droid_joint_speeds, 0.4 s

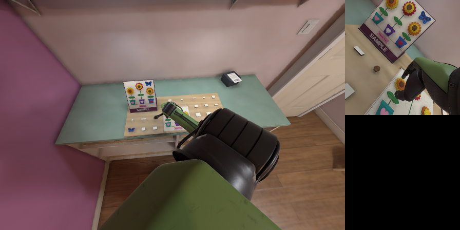R joints -5 24 102 -68 36, 446 -348 52, -4 -6 -100, 87 -49 -1, 24, tips 15 21 124, 15 76 125, 6 43 74, -10 40 66. Torso joints 814. Base. Head -46 57. Camera 98 -52 755, 37 -39 -84, -72 -69 0

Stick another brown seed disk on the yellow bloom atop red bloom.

[0.05, -0.22, -0.10, 0.41, 0.30, 0.76, 0.000, 0.000, 0.000, 0.000, -0.003, 0.000, 0.000, 0.000, 0.000, 0.000, 0.000, 0.000, 0.000, 0.000, 0.000, 0.000, 0.00, 0.00]
